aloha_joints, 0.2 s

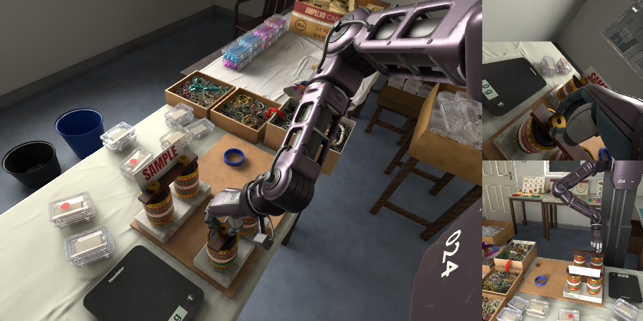R joints 57 50 -120 121 -5 -65 106, 350 -147 178, 0 0 -100, 100 9 0, 20, tips 13 23 105, 20 56 105, 5 56 105, -8 35 47, -18 35 43. Torso joints 880. Base. Camera 222 107 693, 26 -63 -73, -89 -46 8
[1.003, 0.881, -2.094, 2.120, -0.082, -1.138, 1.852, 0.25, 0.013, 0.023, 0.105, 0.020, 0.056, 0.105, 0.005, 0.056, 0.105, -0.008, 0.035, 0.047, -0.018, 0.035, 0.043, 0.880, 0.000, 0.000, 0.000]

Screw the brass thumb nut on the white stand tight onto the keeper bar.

[1.056, 0.922, -2.143, 2.103, -0.120, -0.951, 1.728, 0.24, 0.013, 0.022, 0.105, 0.020, 0.057, 0.105, 0.005, 0.057, 0.105, -0.009, 0.034, 0.047, -0.018, 0.035, 0.043, 0.880, 0.000, 0.000, 0.000]
